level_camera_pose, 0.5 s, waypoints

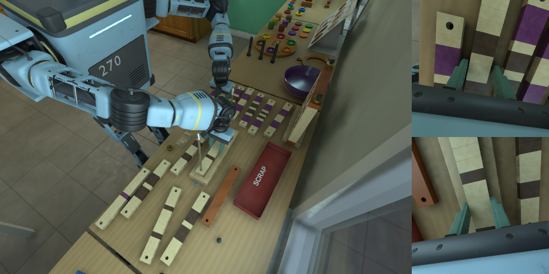R 29 683 429, -11 98 -17, -85 0 52, 36. L 77 718 787, 11 98 17, 86 0 -51, 45. Base. Camera 733, -2 81 58, 100 2 0
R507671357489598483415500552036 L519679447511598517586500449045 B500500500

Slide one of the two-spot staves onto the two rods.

R507672357489598483415499552000 L520679447511598517586500449045
